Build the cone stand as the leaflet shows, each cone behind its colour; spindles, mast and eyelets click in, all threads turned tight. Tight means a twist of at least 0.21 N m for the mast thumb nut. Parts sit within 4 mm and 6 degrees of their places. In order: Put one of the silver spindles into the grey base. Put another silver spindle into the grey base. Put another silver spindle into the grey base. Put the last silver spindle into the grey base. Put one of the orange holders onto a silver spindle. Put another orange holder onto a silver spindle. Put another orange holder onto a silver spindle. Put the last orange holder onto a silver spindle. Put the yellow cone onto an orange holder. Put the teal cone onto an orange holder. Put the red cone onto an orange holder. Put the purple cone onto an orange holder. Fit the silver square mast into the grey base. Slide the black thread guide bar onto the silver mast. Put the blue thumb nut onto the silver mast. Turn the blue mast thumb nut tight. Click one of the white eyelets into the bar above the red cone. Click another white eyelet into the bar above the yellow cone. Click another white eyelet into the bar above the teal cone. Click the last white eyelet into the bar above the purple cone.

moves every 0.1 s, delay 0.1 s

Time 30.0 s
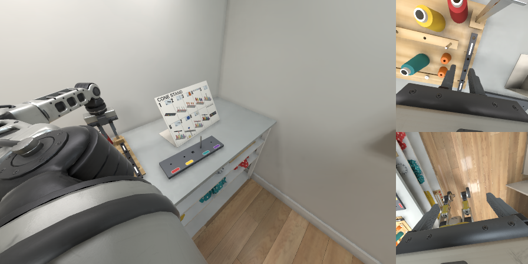C538 R593546255500600500565500424110e610503186 L397605372500600499577500563030e402545301 E549538

L469501497
L483500499
L494500500
hold
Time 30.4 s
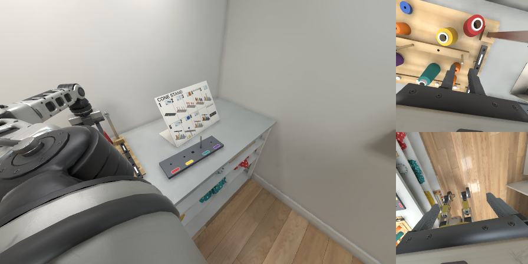C538 R593546255500600500565500424110e610503186 L385605371500600499577500563030e402544301 E549538

hold
L500500500
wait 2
L500509500501499500500
L500520501
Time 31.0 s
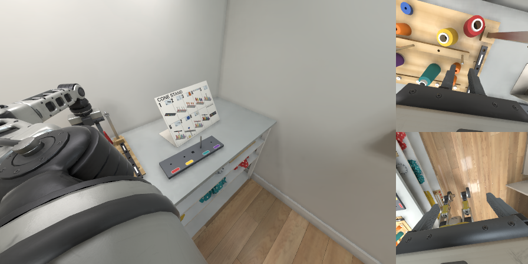C538 R593546255500600500565500424110e610503186 L385605371500600499577501563030e402545301 E549538

L500531501
L500536500
L501531500
L501521500
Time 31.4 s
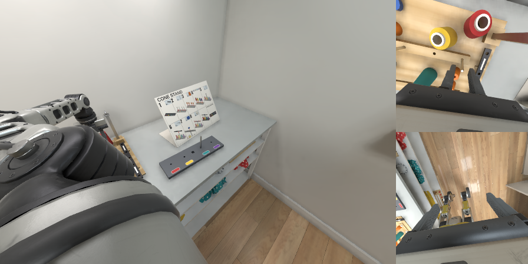C538 R593546255500600500566500424110e610503186 L385619371500600500577500564030e403549303 E549538

L500510500
hold
hold
hold
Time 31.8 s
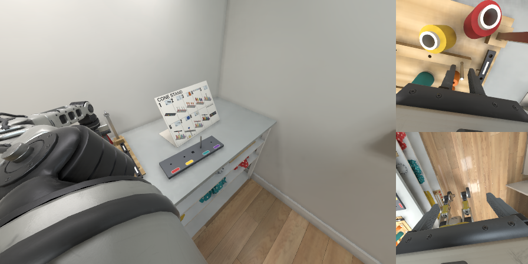C538 R593546255500600500565500424110e610503186 L385623371500600500577500564030e404550303 E549538

hold
L500500500500500500470
hold
hold
hold
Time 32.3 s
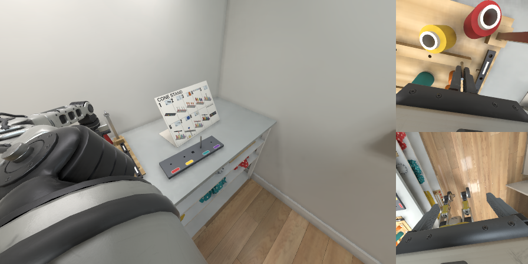C538 R593546255500600500565500424110e610503186 L385623371500600500577500564007e404550303 E549538

L500495500
L500486500
L501477500
L504472500
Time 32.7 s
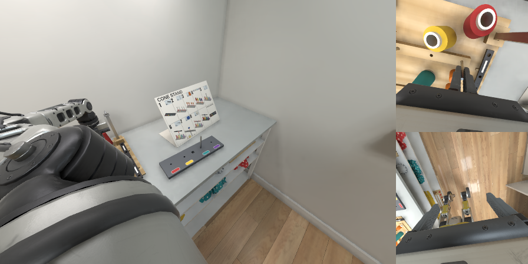C538 R593546255500600500565500424110e610503186 L385619371500600500577500564007e403549303 E549538

L514474502
L527479505
L540486508e500498500
L549491509e502500504
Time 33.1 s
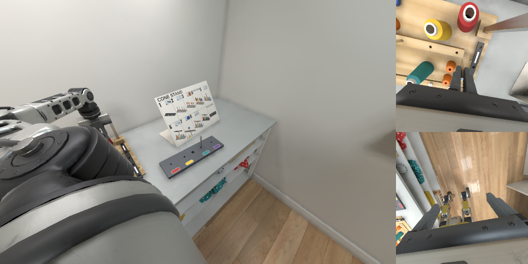C538 R593546255500600500565500424110e610503186 L393608372500600500577500564007e402545301 E549538

L553495510500501499500e504500508
L555498511e507499515
L555501510e508498516
L555501510e510497519
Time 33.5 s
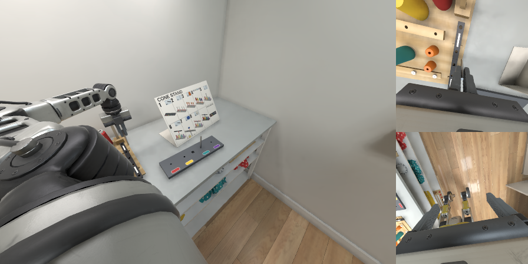C538 R593546255500600500565500424110e610503186 L419607377500600500577500563007e405544307 E549538

L554502510e513497523
L554502510500501500500e515496524
L554502510
L555501510
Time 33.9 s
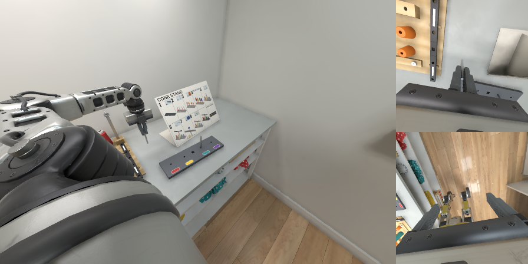C538 R593546255500600500565500424110e610503186 L440608381500600500578500563007e409543314 E549538

L555501510
L554502510
L554502510
L554501510500501499500
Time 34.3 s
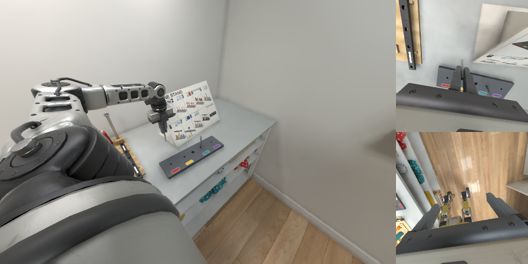C538 R593546255500600500565500424110e610503186 L466609386500600500578500563007e423538330 E549538

L554501510
L554501510
L554502510e545493522
L554503510501501500500e548493520
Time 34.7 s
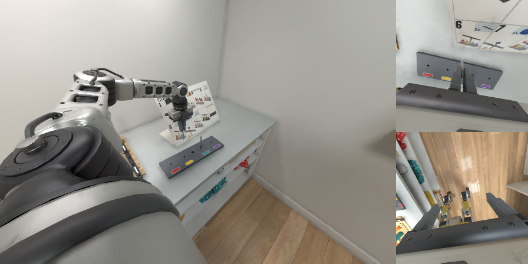C538 R593546255500600500565500424110e610503186 L487609390500600500578500562007e436535339 E549538

L554503511
L554505510
L552509509
L548514509
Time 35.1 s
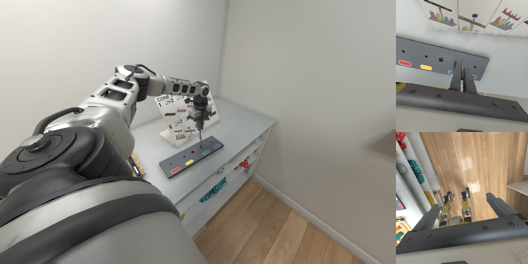C538 R593546255500600500565500424110e610503186 L513612395500600500579500561007e463535347 E549538

L536517507
L522517504
L510513502
L503506501
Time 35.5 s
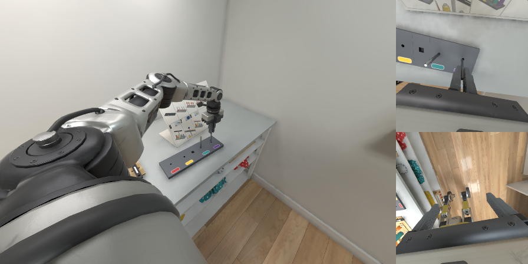C538 R593546255500600500565500424110e610503186 L524619397500600500579500561007e477540347 E549538

hold
hold
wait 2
L500501500500501500500
L500502501499501501500
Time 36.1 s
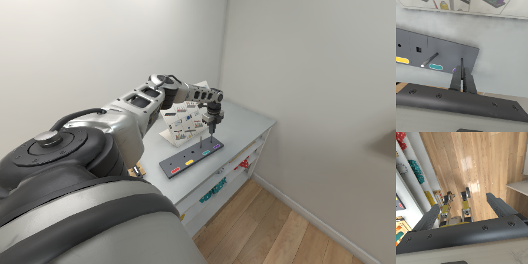C538 R593546255500600500565500424110e610503186 L524619397500600501579499561007e477541347 E549538

L500503501
L500505500
L500505500
L500505500
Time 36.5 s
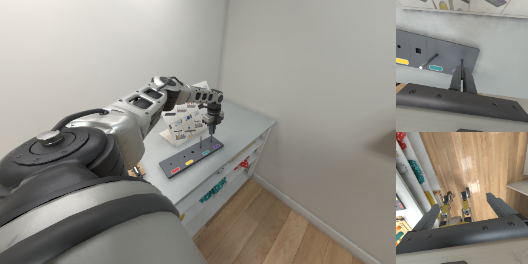C538 R593546255500600500565500424110e610503186 L524621397500600500579501561007e478542347 E549538

L500506500
L500506500
L500504500
L500502500
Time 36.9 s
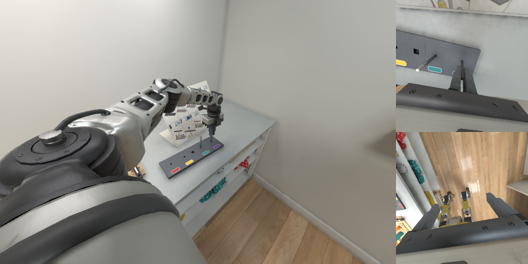C538 R593546255500600500565500424110e610503186 L524623397500600500579500561007e479543347 E549538

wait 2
L500504501
L500506501
L500509501
L500511501
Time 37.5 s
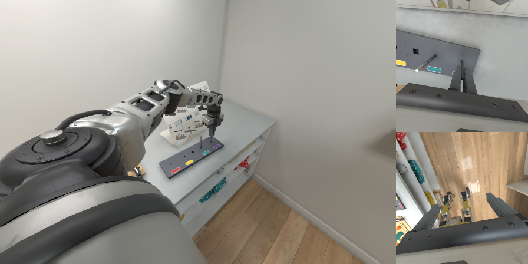C538 R593546255500600500565500424110e610503186 L524623398500600499579501561007e480544347 E549538

L499511501
L499510501
L499506501
L499503501e500497500
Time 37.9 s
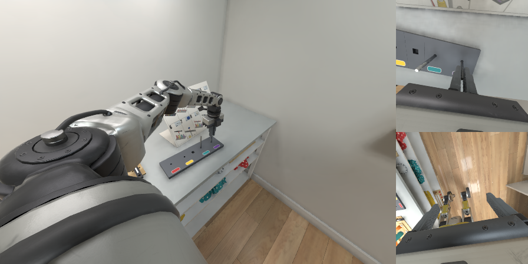C538 R593546255500600500565500424110e610503187 L524623398500600500579500561007e480544347 E549538

L499500501
L500499501
hold
hold
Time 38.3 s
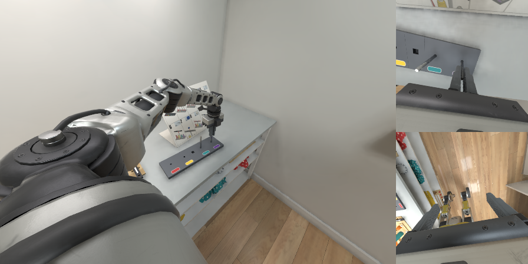C538 R593546255500600500565500424110e610503186 L524623397500600500579500561007e479543347 E549538

L500498501500500500523
hold
hold
hold
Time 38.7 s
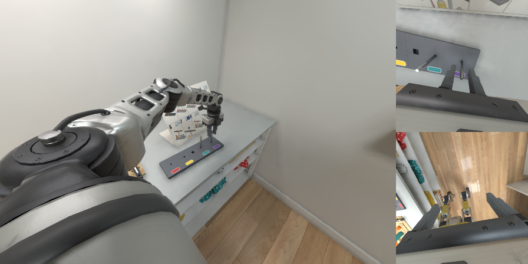C538 R593546255500600500565500424110e610503186 L524623398500600500579500561030e479543347 E549538

L500495500
L499486500
L495476499
L490469497
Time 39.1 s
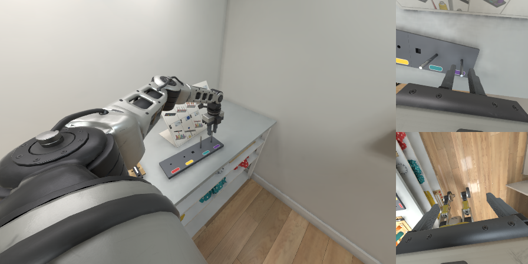C538 R593546255500600500565500424110e610503186 L523617397500600500579500561030e476540347 E549538

L483468494
L475472492
L466478490e458483496
L459484487
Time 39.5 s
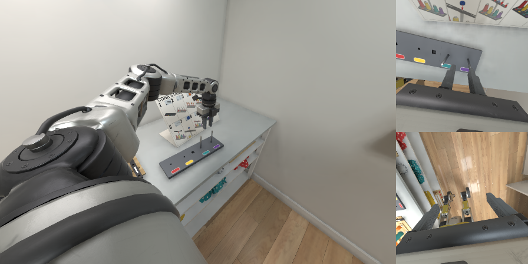C538 R593546255500600500565500424110e610503186 L515606395500600500580500561030e466534347 E549538

L453489485
L449494484
L448498484500499500500
L447500483
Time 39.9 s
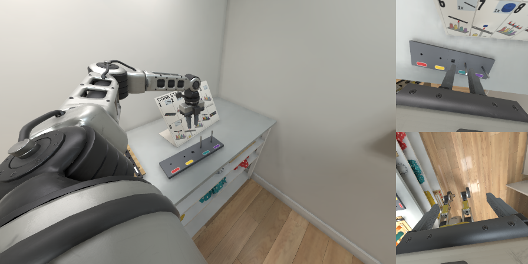C538 R593546255500600500565500424110e610503186 L494602388500600500579500561030e444532342 E549538

L447501483
L447501483
L447501483
L447501484e465519465
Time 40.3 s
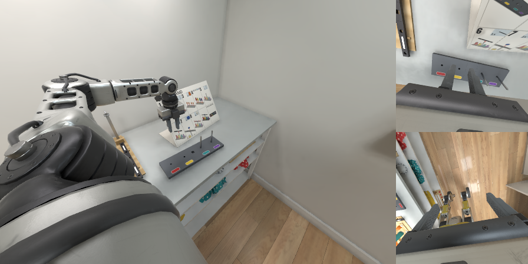C538 R593546255500600500565500424110e610503186 L471602381500600500579499561030e424537331 E549538

L446502484
L447503483
L446502483499499501500
L447501483
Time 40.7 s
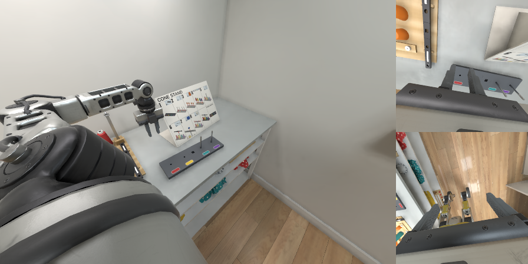C538 R593546255500600500565500424110e610503186 L448603373500600500579500561030e410546315 E549538

L447501483e483510465
L447502483e486510466
L447502484
L447501484
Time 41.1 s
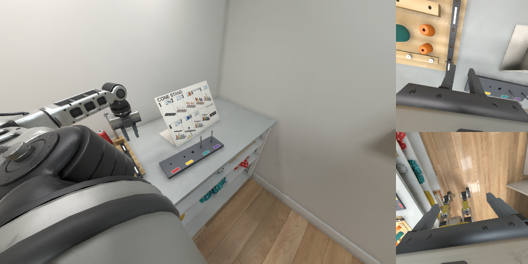C538 R593546255500600500565500424110e610503186 L423604365500600500579500562030e401550296 E549538

L447501483
L447501483500499500500e494502475
L446501484
L447502484
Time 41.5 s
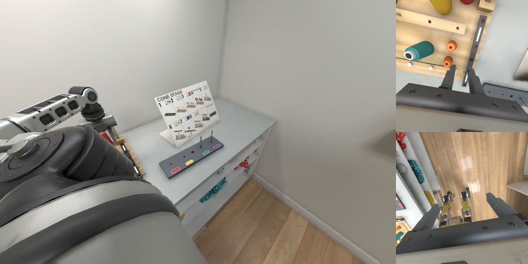C538 R593546255500600500565500424110e610503186 L400604358500600500578500563030e398550286 E549538

L447502484
L447501483
L447501483
L447502483
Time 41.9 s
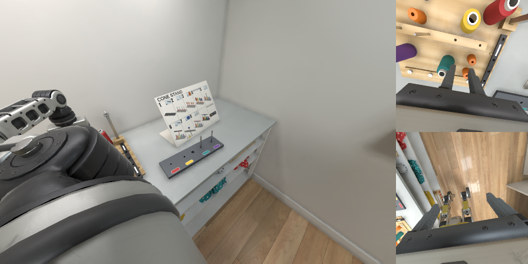C538 R593546255500600500565500424110e610503186 L377604350501600500578500563030e397548281 E549538

L448501484
L449501485500499501500
L456501487
L468501490
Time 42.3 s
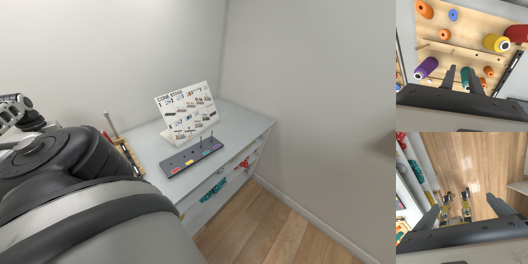C538 R593546255500600500565500424110e610503186 L357605344500600500577500564030e397546284 E549538

L482500495
L493500498
L498500500
hold
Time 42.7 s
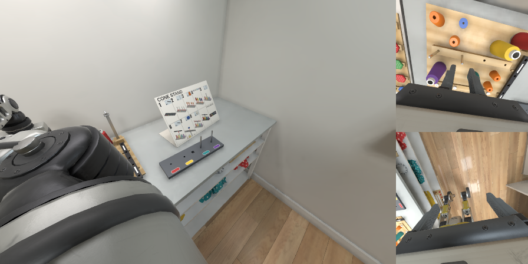C538 R593546255500600500565500424110e610503186 L350605342500600500577500563030e398546288 E549538

hold
hold
L500509500
L500520500501500500500
L501531500
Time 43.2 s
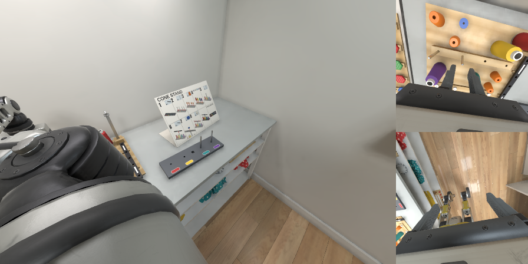C538 R593546255500600500565500424110e610503186 L350607342500600500577501563030e398546288 E549538

L500536500
L500531500
L500522501
L500511500
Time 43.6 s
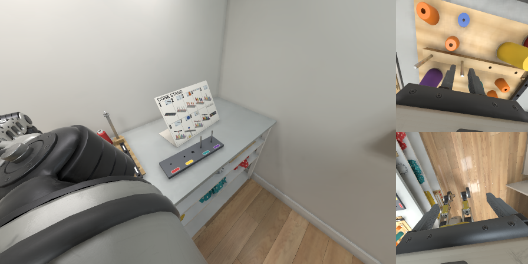C538 R593546255500600500565500424110e610503186 L351622342500600500577500563030e400554291 E549538

hold
hold
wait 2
L500500500500500500470
hold
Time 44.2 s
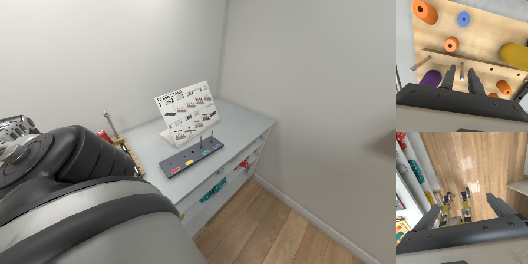C538 R593546255500600500565500424110e610503186 L351623342500600500577500563029e400555291 E549538

hold
hold
L500495500
L500485500
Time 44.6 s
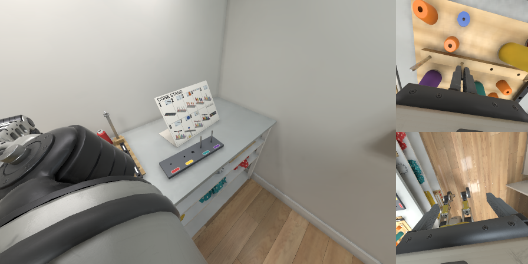C538 R593546255500600500565500424110e610503186 L351623342500600500577500563007e400555291 E549538

L502477501
L506472503
L517474507
L532480513
